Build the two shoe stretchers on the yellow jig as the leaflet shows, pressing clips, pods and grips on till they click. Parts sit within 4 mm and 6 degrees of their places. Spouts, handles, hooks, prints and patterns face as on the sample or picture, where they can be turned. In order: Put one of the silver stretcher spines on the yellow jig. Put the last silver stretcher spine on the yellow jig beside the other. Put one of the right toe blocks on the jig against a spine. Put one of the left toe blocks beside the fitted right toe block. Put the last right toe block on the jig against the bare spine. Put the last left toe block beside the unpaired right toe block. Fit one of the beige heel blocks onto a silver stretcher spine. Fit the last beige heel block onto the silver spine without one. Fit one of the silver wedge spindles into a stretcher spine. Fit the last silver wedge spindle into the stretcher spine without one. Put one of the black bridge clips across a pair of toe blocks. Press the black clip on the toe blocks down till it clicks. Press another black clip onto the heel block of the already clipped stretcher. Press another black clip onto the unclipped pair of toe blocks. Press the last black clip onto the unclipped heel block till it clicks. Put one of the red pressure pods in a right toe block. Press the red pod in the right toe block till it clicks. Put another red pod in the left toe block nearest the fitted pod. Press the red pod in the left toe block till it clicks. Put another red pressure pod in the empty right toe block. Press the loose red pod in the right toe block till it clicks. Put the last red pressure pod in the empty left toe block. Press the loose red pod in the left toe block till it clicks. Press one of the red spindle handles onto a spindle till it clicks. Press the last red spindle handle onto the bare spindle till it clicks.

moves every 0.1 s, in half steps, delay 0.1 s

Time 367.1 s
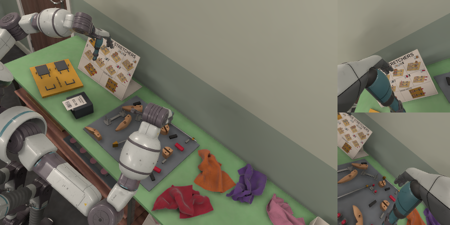C548 R520761458500600500547500588119t521486652i530630654m506630655e471783363 L436749580500600500453500412119t521513652i530370654m506370654e319731591

hold
B499498500
B498492500
B496485500
B494477500
B492471500
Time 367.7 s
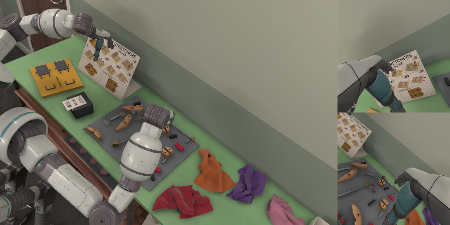C548 R522760455500600500547500588119t521486652i530630654m506630655e473783361 L439749577500600500453500412119t521513652i530370654m506370654e321731589

B492466500
B491465500
B491465500
B491468500
B493472500
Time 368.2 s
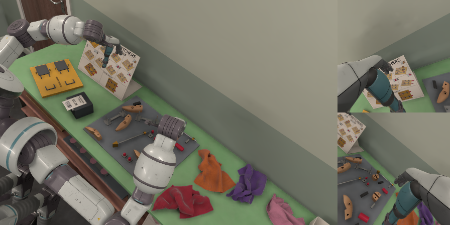C548 R536761443499600500547500588119t521486652i530630654m506630655e485783349 L452749565500600500453500412119t521513652i530370654m506370654e334731577

B494478500
B496484500
hold
hold
hold
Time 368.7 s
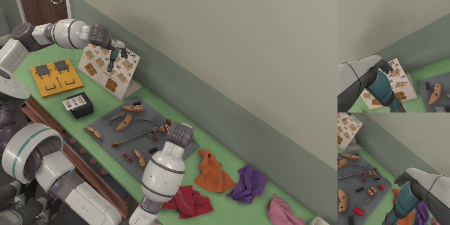C548 R543761437499600500547500588119t521486652i530630654m506630655e493783342 L459749559499600500453500412119t521513652i530370654m506370654e342731570

hold
hold
hold
hold
hold
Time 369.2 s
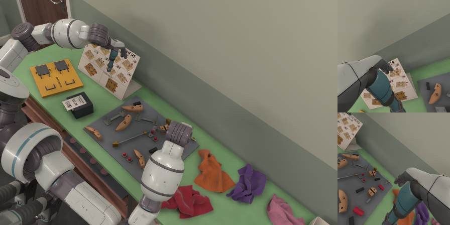C548 R542761437499600500547500588119t521486652i530630654m506630655e493783342 L459749559500600500453500412119t521513652i530370654m506370654e342731570

hold
hold
Li501500500
Li502500500m501500500
Li503500500m503500500
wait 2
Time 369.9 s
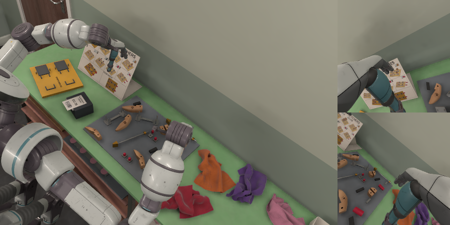C548 R542761437499600500547500588119t521486652i530630654m506630655e493783342 L459749559500600500453500412119t521514652i532371654m507370654e342731570

hold
Li501500500
hold
L503502498t500498501i501505501m500503500
L508506493t500494501i500509501m500506500e502488496
L516510488t500491501i500511501m500509500e505478492
L524512481500498500500t500489501i500511500m500511500e509466488
L531518474t500489501i500510500m500511500e519460482
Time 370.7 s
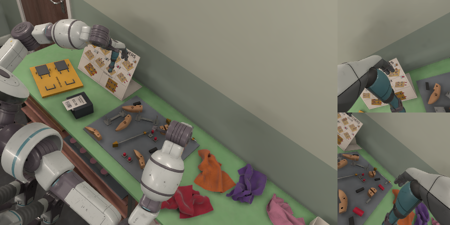C548 R542761437500600500547500588119t521486652i530630654m506630655e493783342 L460750558500600500453500412112t521509653i534380655m509376654e342729570

L538520470500496500500i500510499m500511500e529464478
L543528467500494500500i500511500m500511500e543488479
L554532461500492500500t500499498i500511500m501511500e554502477
L559538458500492500500t500495499i500511500m501511500
L563540453500492500500t500492499i500511500m500511500
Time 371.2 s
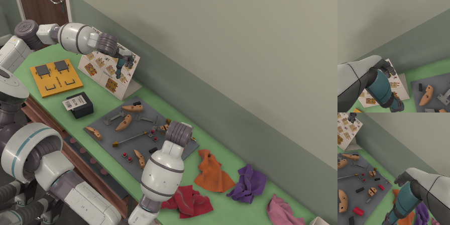C548 R542761437500600500547500588119t521486652i530630654m506630655e493783342 L470756550499600500457500410083t522498654i534396655m509393654e351723564

L564540451500492500500t500490500i500511500m500511500
L565540450499492498500t500489500i500511500m500512500
L564542451499492498500t500489500i500511500m500512500e564488455
L563544453500492500500t500489500i500505500m500512500e565484450
L561544454500490500500t500489500i500505500m500505500e564496451
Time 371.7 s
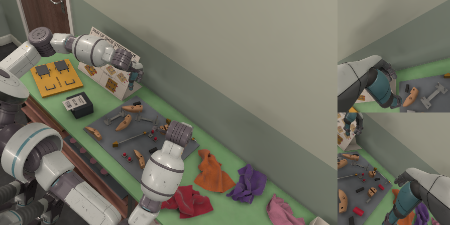C548 R542761437500600500547500588119t521486652i530630654m506630655e493783342 L486767538499600499464499407051t522484653i534413655m509411655e369725555

L560548453500490500500t500489500i500504500m500505500
L558554456499492498500t500489500m500503500
L553560459501492497500t500499500m500502500
L545566466502492499500t501489498i499507499m500507498
L535572472500492500500t500498500i500501500m500501500
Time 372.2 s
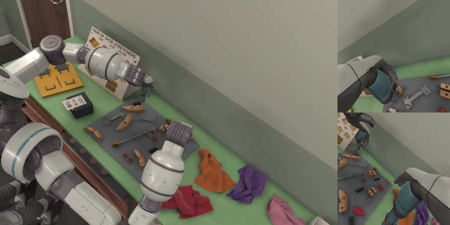C548 R542761437500600500547500588119t521486652i530630654m506630655e493783342 L501780527499600498471498404030t522469653i534419655m509419655e385728543

L524574481500492500500t500495500i500499500
L511572491499494498500t500494499i500501500m500501500e519554496
L503562498499494498500t499499500i500498500m500498500e511554503
L500554500
L500542500500496500500
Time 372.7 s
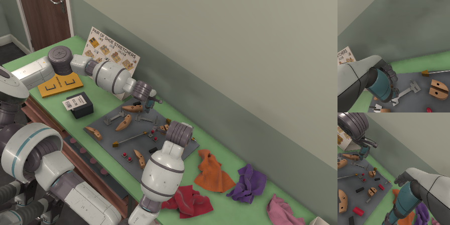C548 R542761437500600500547500588119t521486652i530630654m506630655e493783342 L507798523499600498478498403020t522462652i533422654m509422654e392740538

L499532498
L499520498
L500510500
hold
hold
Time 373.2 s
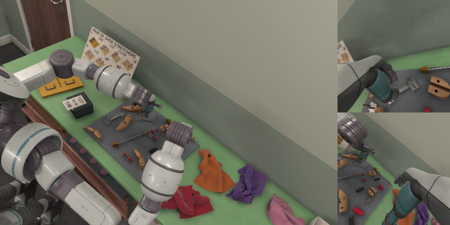C548 R542761437500600500547500588119t521486652i530630654m506630655e493783342 L507805522499600498479498402025t521464653i533420654m509419654e393744538

hold
L500516500502502499500
L500532500
L499544498
L499546498
L499544498e502544503
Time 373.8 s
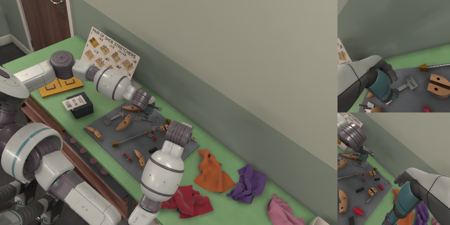C548 R542761437500600500547500588119t521486652i530630654m506630655e493783342 L507810523500600499478499402025t521464653i533420654m509419654e393747539

L500538500e502554503
L500530500e501544502
L500520500
L500514500
hold
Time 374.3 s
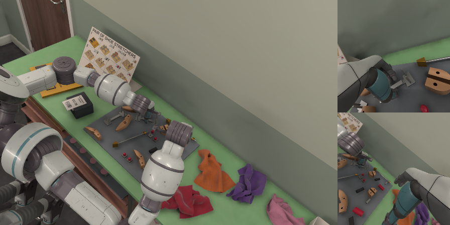C548 R542761437500600500547500588119t521486652i530630654m506630655e493783342 L507818522500600499478499402024t521464653i533420654m509419654e393756539

L500510500501500502500t500499500m500501500
Lt500496500i500504500m500504500
hold
Lm500504500
Lt500495500i500505500m500505500
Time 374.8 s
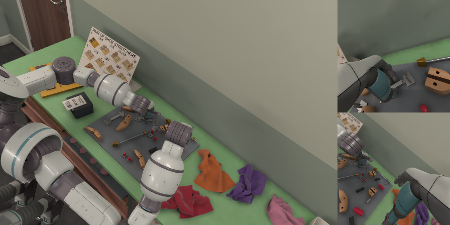C548 R542761437500600500547500588119t521486652i530630654m506630655e493783342 L507818522500600499479499402021t521463653i533422654m509422654e394756539

hold
Lt500495500i500504500m500505500
Lt500494500i500505500m500505500
Lt500493499i500505500m500505500
Lt500492499i500505500m500501500
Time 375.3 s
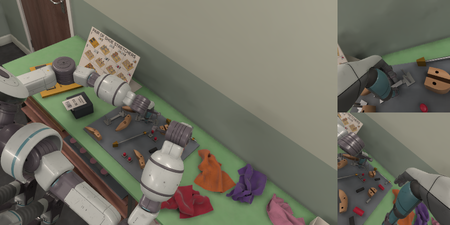C548 R542761437500600500547500588119t521486652i530630654m506630655e493783342 L507818522500600499478499402013t521461654i534427655m509428655e394756539

Lt500492498i500502499m500502499
Lt501481494i499506497m499507496
Lt503471489i498511495m499512494
Lt503469488i497513495m498513493
hold
L500504504t503471489
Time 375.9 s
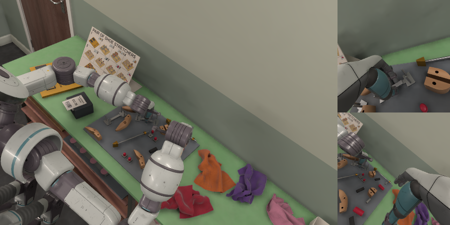C548 R542761437500600500547500588119t521486652i530630654m506630655e493783342 L507818522500600499478498402008t521458653i534430654m509430654e394756539

L500498504
L499488503m500513494
L500474500
L499460498
L499452498
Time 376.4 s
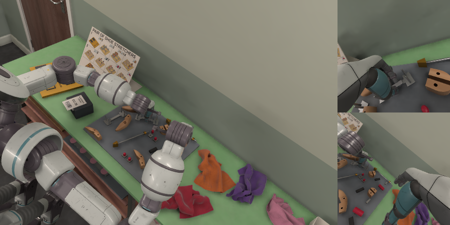C548 R542761437499600500547500588119t521486652i530630654m506630655e493783342 L507816523499600499479499402008t521458653i533429654m509430654e393754539

L495440496
L492430491
L484430481
L478434474e490456503
L474444471e486444504
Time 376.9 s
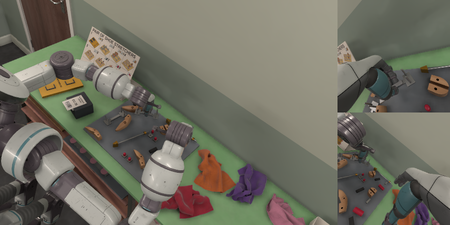C548 R542761437499600500547500588119t521486652i530630654m506630655e493783342 L505801521500600499478499402008t521458653i533430654m509430654e393746540

Re500500500 L475454473e488448503
L481466479
L487476487
L491494493
hold
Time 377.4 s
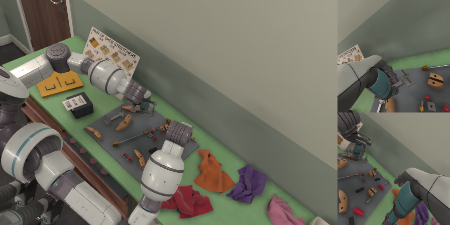C548 R542761437500600500547500588119t521486652i530630654m506630655e493783342 L499791515500600500479500402008t521458653i533430654m509430654e390736540

hold
hold
hold
L490500506
L478502513500502500500
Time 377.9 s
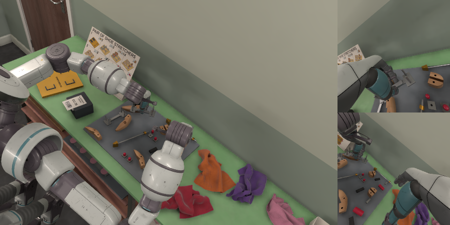C548 R542761437499600500547500588119t521486652i530630654m506630655e493783342 L499791514499600499479499402008t521458653i533430654m509430654e390736540

L462504527500504500500
L450506534498508501500
L436506545498512501500
L424508552498516501500
L413508561499516498500
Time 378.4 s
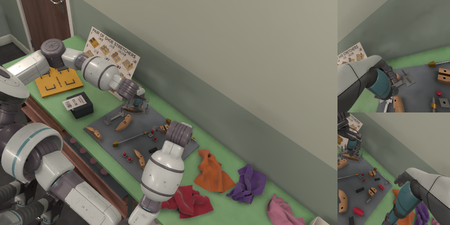C548 R542761437499600500547500588119t521486652i530630654m506630655e493783342 L489792521499600499473499404008t521458653i533430654m509430654e380736550

L408510564498518501500
L405510563498518501500
L405510563498518501500
L405510563498518501500
L406510565498518501500
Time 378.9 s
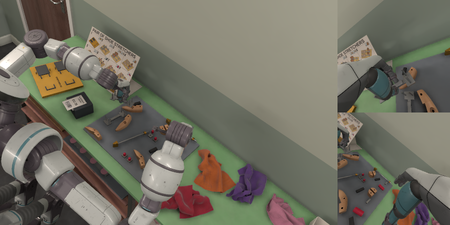C548 R542761437499600500547500588119t521486652i530630654m506630655e493783342 L466795537499600499458499409008t521458653i533430654m509430654e353737567

L406510565498518501500
L406510565498516501500
L405510563498516501500
L405510563498518501500
L405510563498518501500
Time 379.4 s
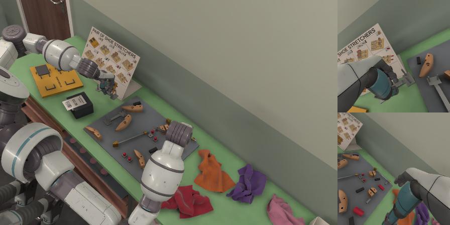C548 R542761437499600500547500588119t521486652i530630654m506630655e493783342 L442798553499600498445498417008t521458653i533430654m509430654e321741577

L406510565498518501500
L406512565498518501500
L405512563500518500500e370514489
L405512563500518500500
L405510563498518501500
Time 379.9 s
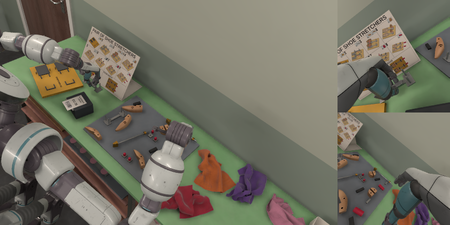C548 R542761437499600500547500588119t521486652i530630654m506630655e493783342 L418801569498600498432497427008t521458653i533430654m509430654e287747578

L405512563498518501500
L406512565498518501500
L405514563498518501500e397516463
L407514562498516501500e408510462
L412516559500516500500t504472490m498514493e417512461
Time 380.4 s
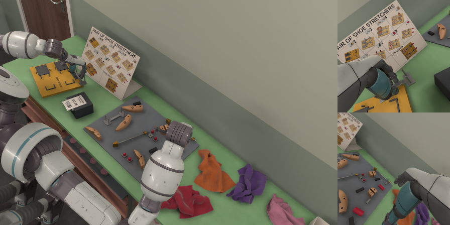C548 R542761437499600500547500588119t521486652i530630654m506630655e493783342 L394804586497600497421496439008t521458653i533430654m509430654e259752570

L419518555500516500500e427516464
L431522545500514500500e445514470
L448528533498510501500e462514479
L473526521e476508486
L488530507
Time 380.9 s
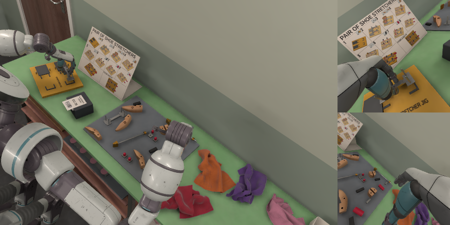C548 R542761437500600500547500588119t521486652i530630654m506630655e493783342 L375809598497600497414496449008t521458653i533429654m508430654e242755562

L498516501
hold
hold
L500498500500502500500
L500498500
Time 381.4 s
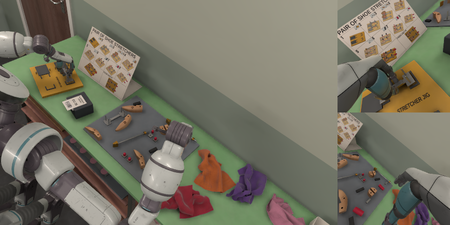C548 R542761437499600500547500588119t521486652i530630654m506630655e493783342 L374813599497600497414496450008t521458653i533429654m508430654e241756561

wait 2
L502500499502502499500
L503502498
L503504498502502499500
L502506499
L502508499
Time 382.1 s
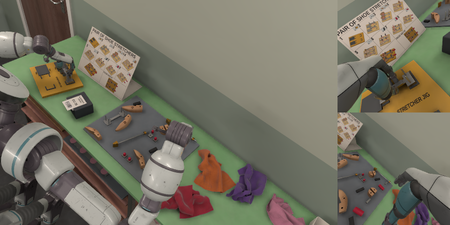C548 R542761437500600500547500588119t521486652i530630654m506630655e493783342 L374814599497600497413496451008t521458653i533429654m508430654e241757561

L500508500
L500506500
hold
L500504500
Lt503472489i498514494
